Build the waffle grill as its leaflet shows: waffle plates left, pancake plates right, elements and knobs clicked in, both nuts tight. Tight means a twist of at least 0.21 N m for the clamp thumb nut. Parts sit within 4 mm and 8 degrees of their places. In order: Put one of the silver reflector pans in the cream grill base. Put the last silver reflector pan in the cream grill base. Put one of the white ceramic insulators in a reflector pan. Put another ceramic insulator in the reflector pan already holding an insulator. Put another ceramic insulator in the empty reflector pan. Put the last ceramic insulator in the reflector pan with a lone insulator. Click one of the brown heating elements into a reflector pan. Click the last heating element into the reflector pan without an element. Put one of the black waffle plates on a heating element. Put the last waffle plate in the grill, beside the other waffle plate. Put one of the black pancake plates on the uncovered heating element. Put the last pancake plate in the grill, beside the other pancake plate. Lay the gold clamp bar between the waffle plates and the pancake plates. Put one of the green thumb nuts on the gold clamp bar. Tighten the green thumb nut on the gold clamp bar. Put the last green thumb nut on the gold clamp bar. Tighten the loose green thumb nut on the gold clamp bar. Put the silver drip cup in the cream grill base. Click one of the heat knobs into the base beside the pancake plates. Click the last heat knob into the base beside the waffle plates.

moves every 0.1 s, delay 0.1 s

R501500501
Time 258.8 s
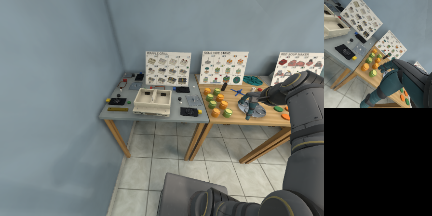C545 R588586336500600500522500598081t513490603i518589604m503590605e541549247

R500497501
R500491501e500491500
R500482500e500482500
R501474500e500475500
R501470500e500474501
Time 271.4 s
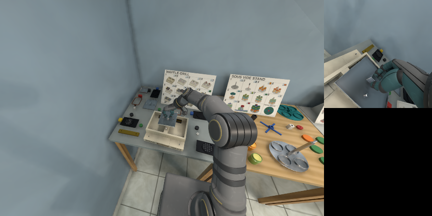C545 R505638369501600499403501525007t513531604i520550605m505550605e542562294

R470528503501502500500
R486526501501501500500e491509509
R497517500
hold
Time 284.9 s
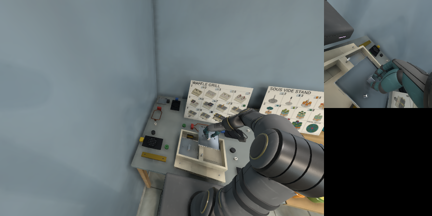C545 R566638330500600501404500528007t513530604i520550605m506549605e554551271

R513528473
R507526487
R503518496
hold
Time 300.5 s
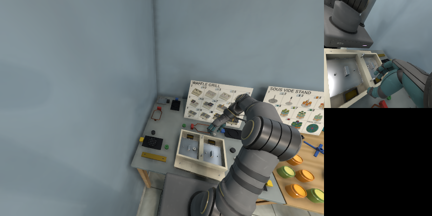C545 R576636340499600493402498482034t513516604i520563606m505562605e564562289

R559531508504535498500e524518505
R560534503504534498500
R561536498503532498500
R559536494502529498500
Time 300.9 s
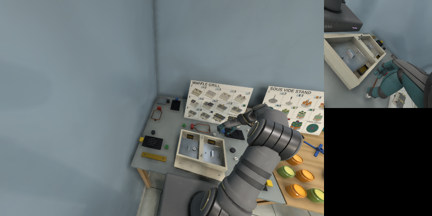C545 R596646344498600497403499523034t513516604i520563606m505562605e573568291

R552532491502524498500
R541527491502518498500
R525517493501511498500
hold
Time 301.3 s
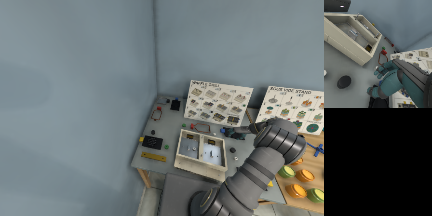C545 R614657341499600500414499551034t513516604i520563606m505562605e582575290

hold
hold
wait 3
R499500501
hold
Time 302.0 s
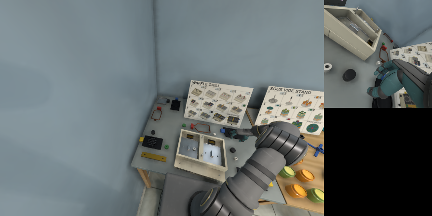C545 R617659340500600500417500555034t513516604i520563606m505562605e583576290

hold
R500500500
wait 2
B496500501
B484499503
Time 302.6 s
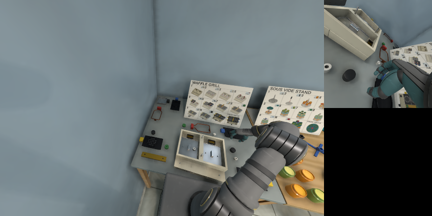C545 R617659341500600500417500555034t513516604i520563606m505562605e583576290

B468498506
B454497508
B447496509
B448496509
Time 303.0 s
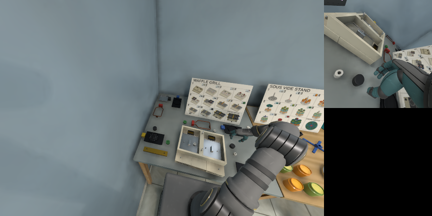C545 R617660340500600500417500555034t513516604i520563606m505562605e583576289

B456497508
B471498506
hold
hold
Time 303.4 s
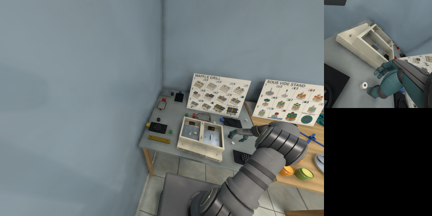C544 R617659341500600500417500555034t513516604i520563606m505562605e583576290

hold
hold
hold
hold
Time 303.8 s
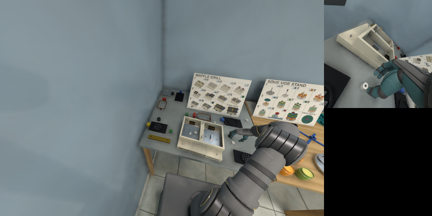C545 R617660341500600500417500555034t513516604i520563606m505562605e583576290

hold
R501511500
R502521499
R502526499
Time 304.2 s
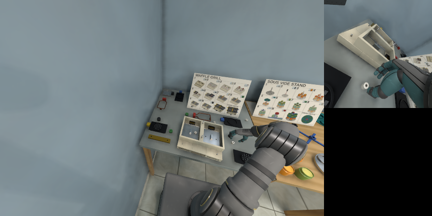C545 R617661341500600500417500555034t513516604i520563606m505562605e584577290

R501523499
R500517500
R500514500
hold
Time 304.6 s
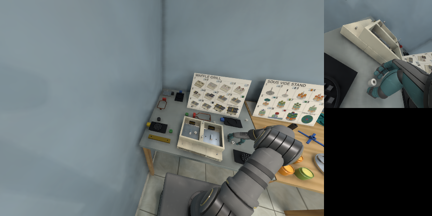C545 R618669340500600500417500555034t513516604i520563606m505562605e586581291

R500504500
hold
hold
hold
Rt500505500i500493500m500495500
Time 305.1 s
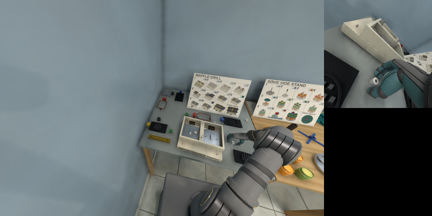C545 R618671340500600500417500555034t513516604i520563606m505562605e587582292

hold
Ri500493499m500495500
Rt500504500i500493499m500495500
Rt499504500i500494500m500495500
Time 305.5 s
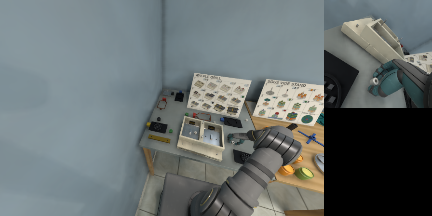C545 R618671340500600500417500555023t513520605i520555605m505557605e587582292

Rt499504500m500495500
Rt500504500i500495500m500495500
Rt500505500i500494500m500495500
Rt500503500i500497500m500495500
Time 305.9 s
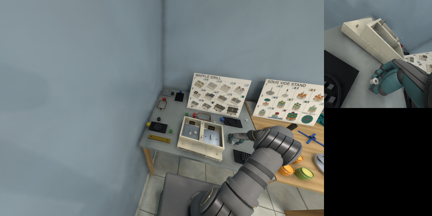C545 R618671340500600500417500555013t513525605i521549606m505551605e587582292

Rt500500499i499500500m500495500
Rt501505499i499496499m500499499
Rt501510497i499494498m500498498
Rt501509498i499495498m500499498
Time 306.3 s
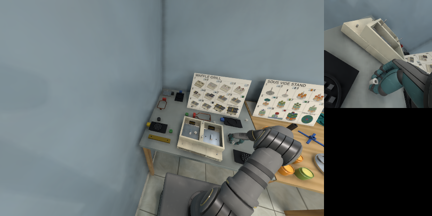C545 R618671340500600500417500555011t513524605i520548606m505548605e586582292

hold
R500494500500501500500
R500484500
R500469500500504500500
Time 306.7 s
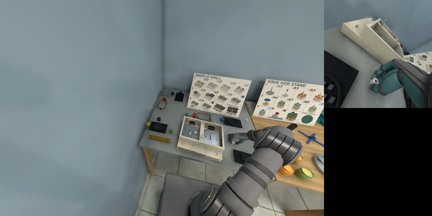C545 R618670340500600500417500555010t512525604i520548606m505549605e586582292

R500455500500507500500
R500442500500512500500t501508498
R500432500500515501500m500497499
R500426500500518501500t501509498i499495499
